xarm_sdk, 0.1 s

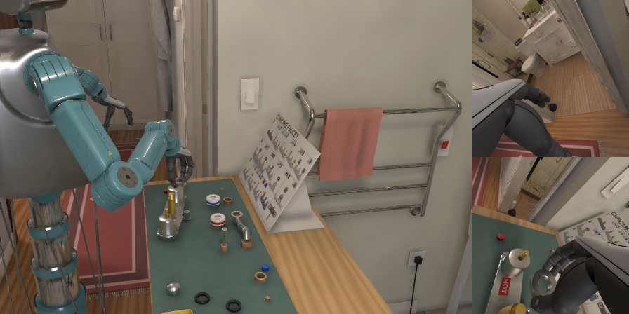R 380 -193 139, 0 0 -100, 90 45 0, 43, tips 15 14 124, 24 72 126, 7 74 125. L 371 335 162, 0 0 -100, -98 -20 0, 96, tips 15 12 123, 21 -106 124, 4 -106 125. Base. Camera -210 -1383 780, 52 76 -39, 83 -55 2
right.set_servo_cartesian([379.7, -192.9, 138.7, 179.8, 0.2, 116.5])
right.set_gripper_position(384)
right.move_thumb(15.1, 14.5, 124.2)
right.move_index(24.1, 71.9, 125.6)
right.move_middle(6.6, 73.7, 124.9)
left.set_servo_cartesian([371.2, 335.3, 162.4, -179.9, 0.0, -78.6])
left.set_gripper_position(850)
left.move_thumb(15.1, 12.0, 123.1)
left.move_index(21.2, -105.7, 124.2)
left.move_middle(4.1, -106.2, 125.3)
base.move(0.0, 0.0, 0.0)

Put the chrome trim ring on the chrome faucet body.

right.set_servo_cartesian([369.0, -204.9, 140.7, 180.1, 0.1, 116.4])
right.set_gripper_position(253)
right.move_thumb(15.6, 22.2, 123.5)
right.move_index(23.4, 66.6, 124.7)
right.move_middle(6.6, 71.0, 124.2)
left.set_servo_cartesian([371.4, 335.5, 162.3, -179.9, 0.1, -78.6])
base.move(0.0, -0.1, 0.0)
